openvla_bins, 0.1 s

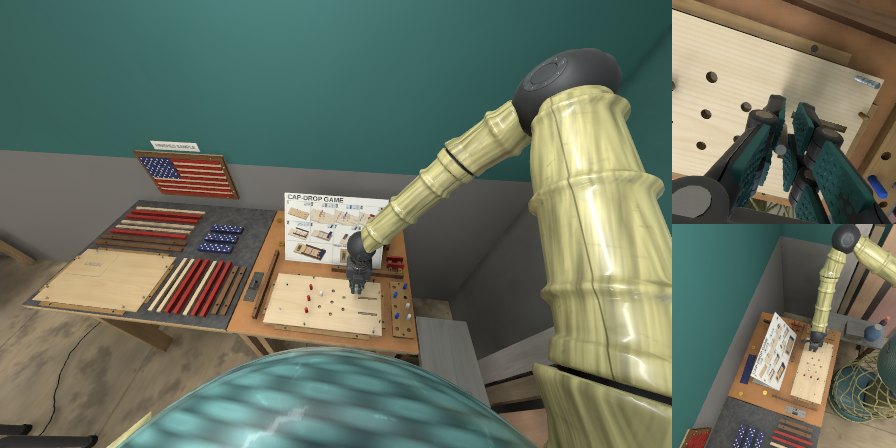R 75 224 815, 0 70 72, 99 7 -7, 10. Base. Camera 1683, 0 -69 -72

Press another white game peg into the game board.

110 131 125 128 128 128 0 128 128 128
